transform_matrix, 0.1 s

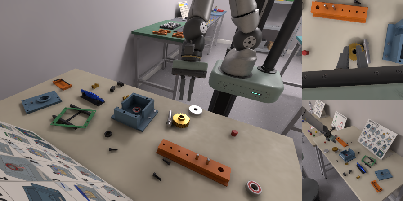R 465 -137 117, 48 16 -86, 24 -97 -4, 15. Base. Camera 918 -42 421, -73 -36 -59, -47 88 4
matrix: 0.845 0.235 0.480 0.465 0.181 -0.971 0.156 -0.137 0.503 -0.045 -0.863 0.117; gripper: 0.015
base: 0.000 0.000 0.000

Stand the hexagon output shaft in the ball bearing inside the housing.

matrix: 0.757 0.282 0.590 0.452 0.211 -0.959 0.187 -0.170 0.619 -0.017 -0.786 0.097; gripper: 0.021
